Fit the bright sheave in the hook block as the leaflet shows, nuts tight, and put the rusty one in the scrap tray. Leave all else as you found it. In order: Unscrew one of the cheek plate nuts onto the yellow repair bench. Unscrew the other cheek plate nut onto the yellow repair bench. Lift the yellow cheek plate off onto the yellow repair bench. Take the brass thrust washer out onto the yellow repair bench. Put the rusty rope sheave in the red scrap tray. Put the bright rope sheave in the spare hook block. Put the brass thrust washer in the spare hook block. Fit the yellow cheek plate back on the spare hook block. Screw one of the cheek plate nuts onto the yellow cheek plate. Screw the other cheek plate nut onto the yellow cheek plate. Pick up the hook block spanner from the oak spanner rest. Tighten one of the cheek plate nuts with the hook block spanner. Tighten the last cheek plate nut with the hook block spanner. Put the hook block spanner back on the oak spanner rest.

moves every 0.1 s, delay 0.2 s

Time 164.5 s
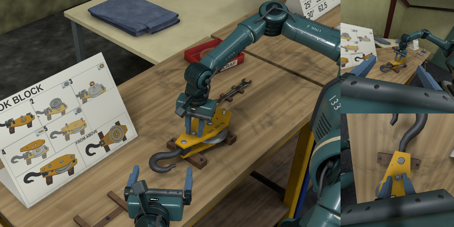C539 R520731505500600500401500513028e576655552 L495683426512507599599493488110e553715358

R500501500501443500500
R501500500501443499500
R500500499501443499500
R500500500501443499500
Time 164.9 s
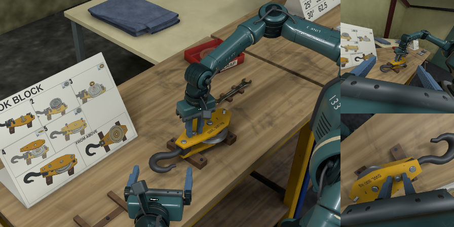C539 R520731505500600500426500433028e576657553 L495683426512507599599493488110e553715359

R500500500501447499472e500501500
R500500500500467500500
R500500500500489500500
hold
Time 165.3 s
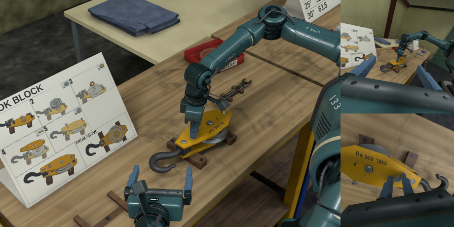C539 R520731505500600500488500401017e576658553 L495683426512507599599493488110e553715359

hold
hold
R500500500500524500500
R500500500499548500500
R500500500499556500500
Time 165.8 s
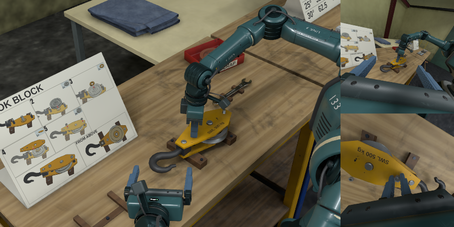C539 R520731505500600500475500403016e576658553 L495683426512507599599493488110e553715359

R500500500499557501500e499495498
R500500501499557501500
R501500501499557501500
R501500502499557501500e500494499
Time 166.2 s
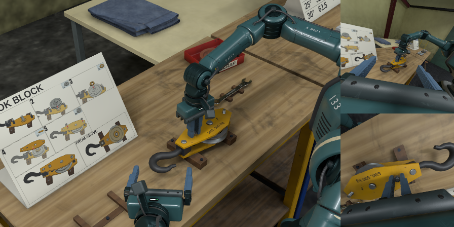C539 R519731505500600500406501466016e576656552 L495683426512507599599493488110e553715358

R501500502499558501500
R502500502499558501500
R502500502499557501500
R503500502499557500500e501490498
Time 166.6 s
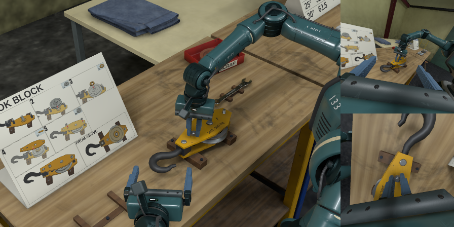C539 R519731505500600500409500541016e576654551 L494683426512507599599493488110e553715359

R503500501499557500500
R503499501500557500500
R503499501499557499500
R504499500499558500500
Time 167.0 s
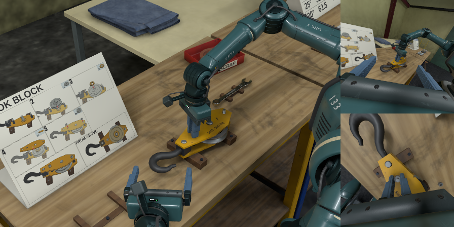C539 R519731505499600500483500598016e576651550 L494683426512507599599493488110e553715359

R504499500499557500500
R503499499498557500500e500489495
R503499499498557500500
R503499499498557500500
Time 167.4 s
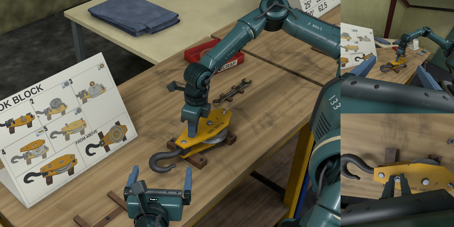C539 R519731506499600501556500583016e575647548 L494683426513507599599493488110e553715359

R502498498498557500500
R502498498498556500500
R501498498497557501500
R501498498497557502500
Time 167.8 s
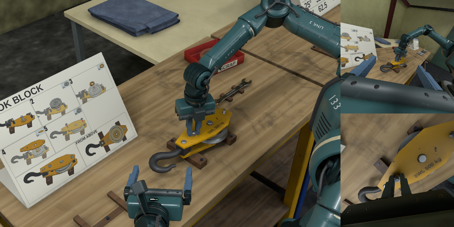C539 R520731506501600501600499500016e575644546 L495683426512507599599493488110e553715359

R500498498498553501500e500487491
R499498498499533501500
R499497498
hold
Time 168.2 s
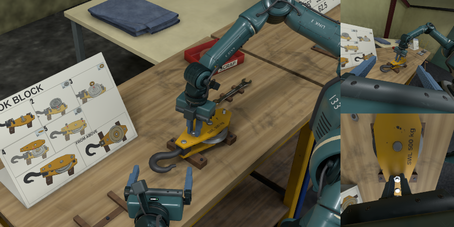C539 R520732506501600501582500442016e575640543 L495683426513507599599493488110e553715359

hold
R499497498499500501512
hold
hold
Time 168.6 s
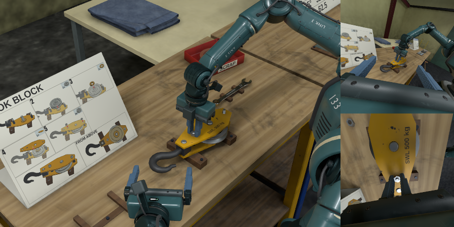C539 R520732506501600500581500441017e575639543 L495683426512507599599493488110e553715359

hold
R500501501500495500500
R500501500501475500500
R500501500501454499500
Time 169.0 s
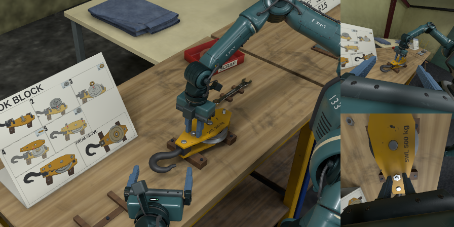C539 R520731505500600500582500443028e575639543 L495683426512507599599493488110e553715359

R500500500501445499500
R500501500501443500500
R501501500502443500500
R501501500502443500500
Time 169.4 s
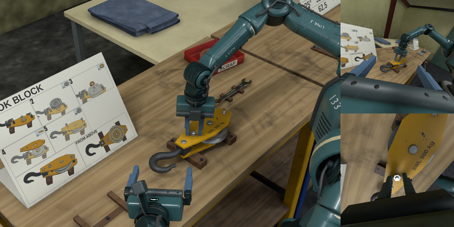C539 R520731505500600500599500517028e575644546 L495683426512507599599493488110e553715359

R500500500501443499500
R500500500501443499500
R500500500501444500500
R500500500501443500500
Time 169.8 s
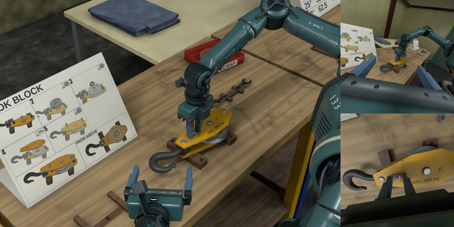C539 R520731505500600500550500586028e575648549 L495683426512507599599493488110e553715359

R501501500501443499500e500505502
R500501500501443499500
R500500500501443500500
R500500500501443500500
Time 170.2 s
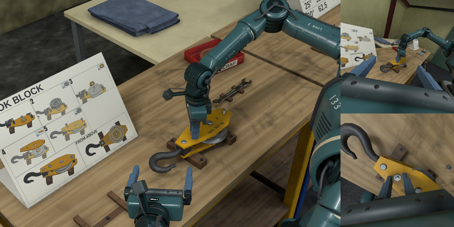C539 R520731505500600500456500590028e576651550 L495683426512507599599493488110e553715359

R500500500501442499500
R500500500501443499500
R501501500501444499500
R500501500501443500500e500503501
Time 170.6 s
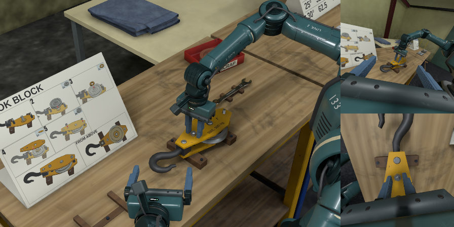C539 R520731505500600500406500534028e576655552 L495683426512507599599493488110e553715359

R500500500501442499500
R500500500501443499500
R500500500500443499500
R500500500500443499500
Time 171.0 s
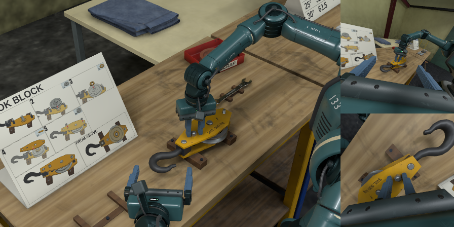C539 R520731505500600500413500450028e576657552 L495683426512507599599493488110e553715359

R500500500501443500500
R500500500501447500472
R500500500501467500500
R500500500500489500500
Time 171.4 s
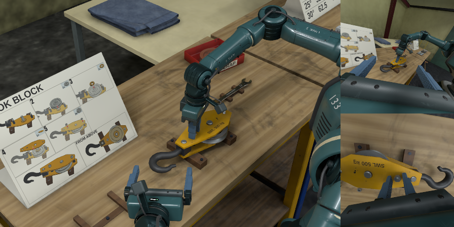C539 R520731505500600500480500402025e576659553 L495683426512507599599493488110e553715359

hold
R500500500500500500500
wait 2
R500500500500524500500e499496498
R500500500499548500500
